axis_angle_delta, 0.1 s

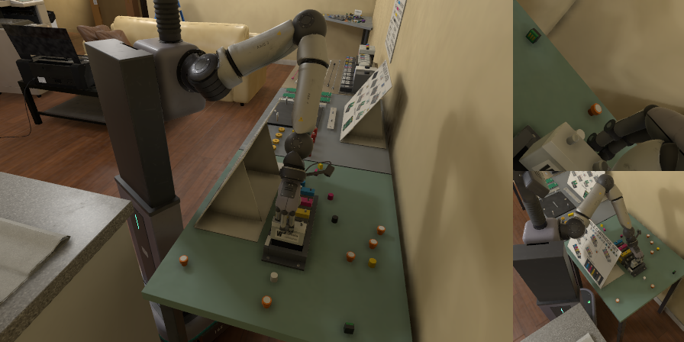R 31 -508 921, -1 0 -100, -88 -48 1, 17, tips 12 22 105, 21 51 106, 5 52 105, -8 36 47. Base. Camera -425 -857 1465, 58 60 -56, 73 -69 2

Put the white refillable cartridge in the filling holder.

position: -0.1 0.0 -1.2; rotation: -0.70 -0.39 -0.60 0.2; gripper: 0.2; thumb: 0.3 2.0 -0.7; index: -0.3 -1.3 -0.5; middle: 0.0 -0.7 -0.3; ring: 0.0 0.0 0.0
base: 0.0 0.0 0.0
